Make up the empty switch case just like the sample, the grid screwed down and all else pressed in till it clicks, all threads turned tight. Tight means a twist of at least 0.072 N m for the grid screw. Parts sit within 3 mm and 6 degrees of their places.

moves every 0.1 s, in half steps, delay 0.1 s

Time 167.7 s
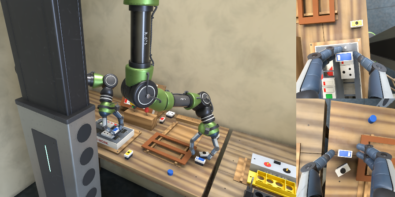C525 R566655441476591465407489535053t500464646i512535646m488534647e496573421 L467647472538591484437512423030t500525645i512484644m488470647e378570470

L499522495
L499526495
L498526496501500498500
L498524496
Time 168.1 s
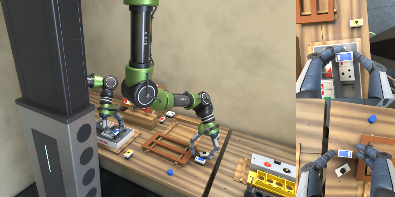C525 R566655441477591465407489535053t500464646i512535646m488534647e496573421 L467650471538591484437512423030t500525645i512484644m488470647e378570470

L498518499
L498514499
hold
hold
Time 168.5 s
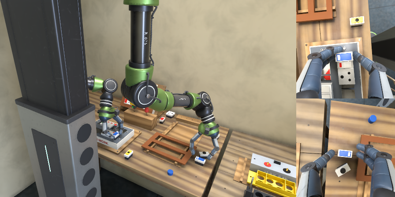C525 R566655441476591465407489535053t500464646i512535646m488534647e496573421 L467653471538591484437513423030t500524645i512484644m488470647e379570470

hold
R500508500 Lt500492498m500514497
R500520500500502500500 L497500498t500497499m500505499
R500534500502504501500 L497498498t500501500i500499500m500499500
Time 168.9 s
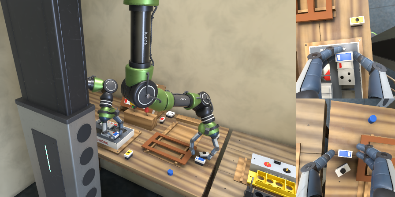C525 R566656441476591465407489535053t500464646i512535646m488534647e496573421 L467653471538591484437513423030t500524645i512484644m488469647e379570470

R501542498t500504500i500496500m500496500 L498494499t500502500i500498500m500498500
R501536498t500511500i500489500m500489500 L498476499t500503500i500496500m500497500
R500528500t500504499i500497500m500497499 L500458500502500501500t500504500i500495500m500497500
R498514499t500502500i500498500m500497500 L502452504511500509500t500508501i500486502m500494500
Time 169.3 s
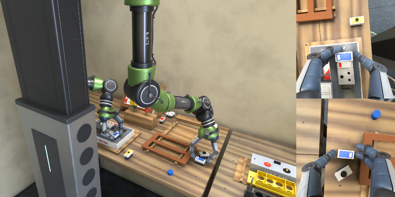C525 R566661441475591466407488536045t500469646i512531646m488530647e498573423 L466653471538591484438513423035t500527645i512483644m488467647e378570470

Rt500501500i500499500 L508460510521498519500i500486503m500498500
Rt500508499i500494499m500494499 L519474523534496529500i500489502m500501500
Rt500513497i500491498m500490498 L528486535541496536500t500502500
Rt500515496i500490498m500487497 L532494537546496536500i500497500
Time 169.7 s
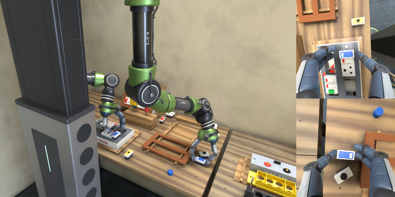C525 R566663441475591466407489536039t500471645i512527646m488529647e499573423 L467646473531595493437515424051t500534646i512469646m488463647e379570473

Rt500512496 L528500531542496534500t500501500
Rt500512497i500495499m500483496 L518510517531496525500
L507518509
Rm500482495 L496524502
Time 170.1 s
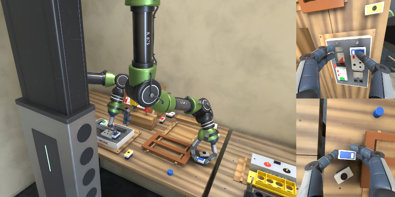C525 R566663441475591466407488536031t500475644i512518644m488530647e499573423 L471646478513598515435520426053t500535646i512466646m488465647e391573477

L493526500
L491528499
L493526500
L492524502t500503501
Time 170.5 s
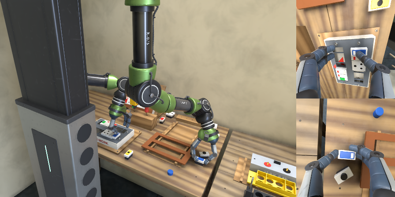C525 R566663441475591466407488536031t500475645i512516644m488530647e499573423 L471649478510598518435520426051t500533645i512466646m488465647e393573477

L494520503t500504501
Lt500506501
hold
Lt500507502
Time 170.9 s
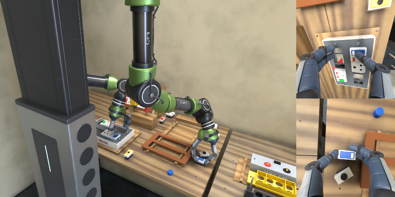C525 R566663441475591466407488536031t500475645i512516644m488530647e499573423 L471651478510598517435519426049t500532644i512466646m488465647e393573477

Lt500508502
Lt500509502
Lt500510502
R500498500 L495510501
R500494500 L495506501t500511503
R497478501 L490496508503496499500
R495456501501502498500 L486482520500490500500t500511502
R469440517505518491500 L472470548496472502500t500510501
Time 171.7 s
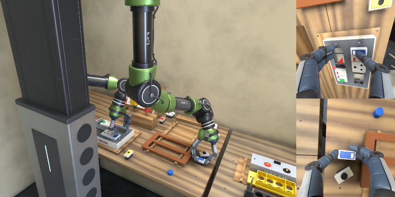C525 R566663441475591466407488536031t500475645i512516644m488530647e498573423 L471650479510598517436519426052t500534646i512466646m488465647e393573477

R426438540517542480500 L454462589494448503500
R382446563526566471500 L437464623488424505500t500496499
R355454577532578465500 L421470642485410505500t500493499
R346460581533580471500 L411476647485402505500t500493499
